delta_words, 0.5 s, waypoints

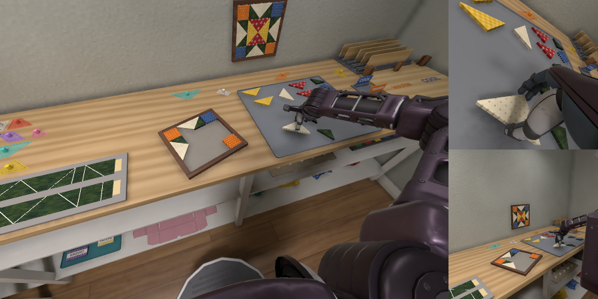R 284 478 500, 0 100 0, 35 0 94, 46, tips 12 10 105, 20 69 106, 5 68 105, -8 34 53, -17 33 48. Base. Head -17 52. Camera 516, 0 78 62, 100 0 0

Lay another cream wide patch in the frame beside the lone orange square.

R left 6 up 13 near 2 ccw 1 close 15t500504500i500498500m500497500r499500498l500500498
